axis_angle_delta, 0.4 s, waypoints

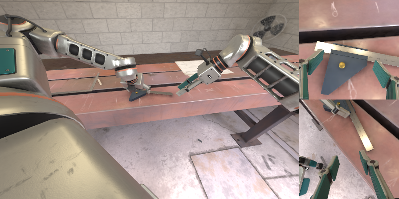R 624 167 953, -17 58 -80, 96 29 0, 50. L 552 403 885, 50 26 -82, 46 -89 0, 114. Camera 186 49 1267, 60 44 -67, 59 -81 0

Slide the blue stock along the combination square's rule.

right position: 0.0 0.0 0.1; rotation: 0.64 0.06 -0.77 0.7
left position: 0.1 0.1 -1.0; rotation: 0.34 -0.60 -0.72 0.8
